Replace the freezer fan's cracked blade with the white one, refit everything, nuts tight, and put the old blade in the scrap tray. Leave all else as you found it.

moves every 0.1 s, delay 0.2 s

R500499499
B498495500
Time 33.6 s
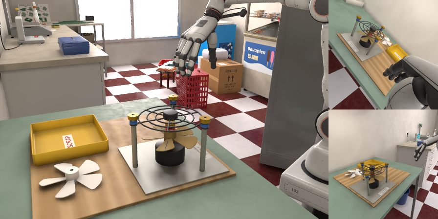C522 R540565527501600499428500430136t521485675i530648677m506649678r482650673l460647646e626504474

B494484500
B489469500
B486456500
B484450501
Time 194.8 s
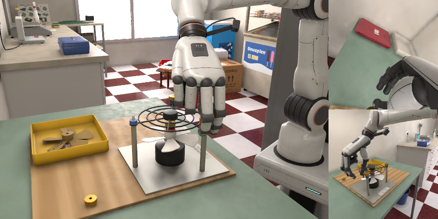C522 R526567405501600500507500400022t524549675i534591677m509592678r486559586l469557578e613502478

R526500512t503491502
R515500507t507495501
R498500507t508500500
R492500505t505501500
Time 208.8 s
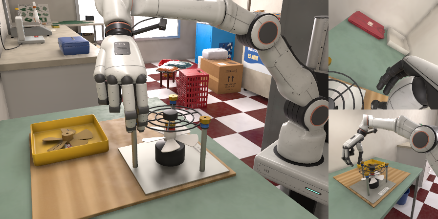C522 R485567409501600501517500401026t528545676i534592678m509592678r486558591l470556582e572522468

R510500528t497491502
R524500518t502487503
R529499498t507492502
R524498480t508499501
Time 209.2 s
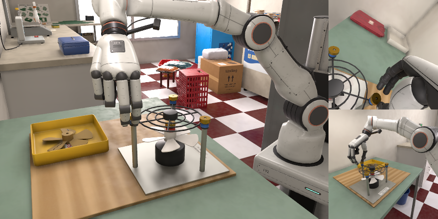C522 R483567419501600500517500401029t513542676i534592678m509592678r486558591l470556582e571523471

R508499472t506503500
R492499473t503508499
R478500487t498509498
R472500503t491508498
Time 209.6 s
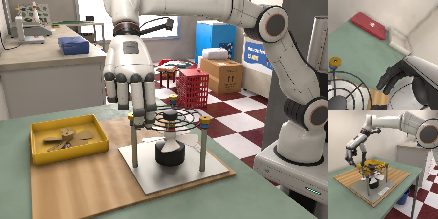C522 R490567411501600501517500401037t528534678i534592678m509592678r486558591l470556582e578517470

R479500520t490503499
R493501531t492497501
R511500528t496492502
R524499517t501490503
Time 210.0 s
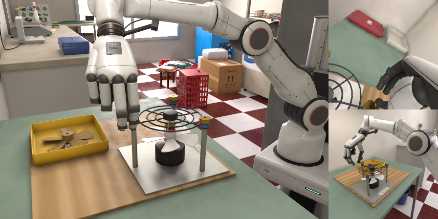C522 R481567413501600500517500401021t520550674i534592678m509592678r486558591l470556582e568526468

R519499509t506494502
R502499507t508500501
R492501506t506502500
Rt502502499r500500501l500500501
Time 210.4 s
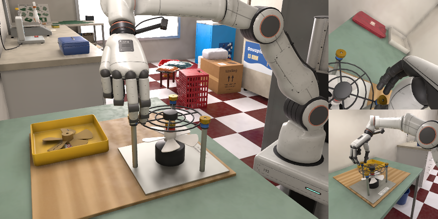C522 R487568420500600500517500401032t518538677i534592678m509592678r486558591l470556582e576518473

Rr500499502l500500502
Rt500501500m500501500
hold
Rr500500501
